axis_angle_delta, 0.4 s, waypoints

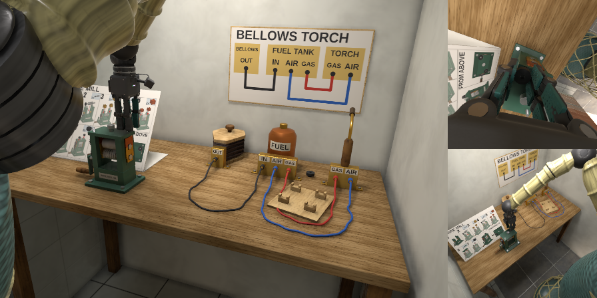R 697 18 203, 0 0 -100, -100 0 0, 26. Base. Camera -168 -507 474, 91 23 -34, 25 -97 3

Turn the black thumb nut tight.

position: 0.0 0.0 0.1; rotation: 0.00 0.01 -1.00 9.6; gripper: 4.1
base: 0.0 0.0 0.0
